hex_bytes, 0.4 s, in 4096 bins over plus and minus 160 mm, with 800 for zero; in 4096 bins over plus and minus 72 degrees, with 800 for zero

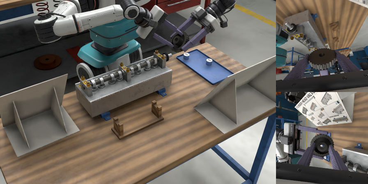R 152 697 1229, 71 64 30, -59 77 -25, 50. L 174 721 1239, -74 59 -31, 39 0 -92, 90. Base. Camera 995, 0 62 78, 100 0 0

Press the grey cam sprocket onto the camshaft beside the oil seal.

9B39DF4B26BD8057FF9BE8008008008008008005FE800800800
